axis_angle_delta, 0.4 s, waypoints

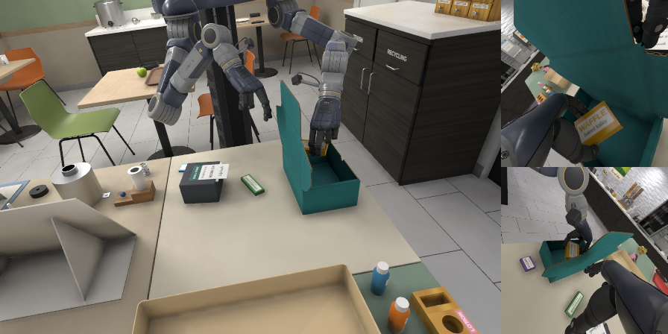R 462 -151 997, 0 0 -100, 96 27 0, 96, tips 15 -12 123, 23 106 124, 6 106 125, -10 40 66, -21 39 60. L 633 -37 907, 1 -1 -100, -64 77 -1, 53, tips 15 -8 124, 25 -76 125, 6 -76 125, -10 -43 56, -22 -42 51. Base. Camera 1210 -513 1363, -76 33 -57, 46 88 -11

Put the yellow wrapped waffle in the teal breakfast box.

right thumb: 0.0 0.0 0.0; index: 0.0 0.0 0.0; middle: 0.0 0.0 0.0; ring: 0.0 0.0 0.0; little: 0.0 0.0 -0.1
left position: -0.2 0.1 -4.7; rotation: -0.62 0.78 0.07 0.6; gripper: 3.9; thumb: 0.0 -1.2 0.0; index: 0.0 0.6 -0.1; middle: 0.0 0.5 -0.1; ring: 0.0 0.0 0.1; little: 0.0 0.0 0.0
base: 0.0 0.0 0.0
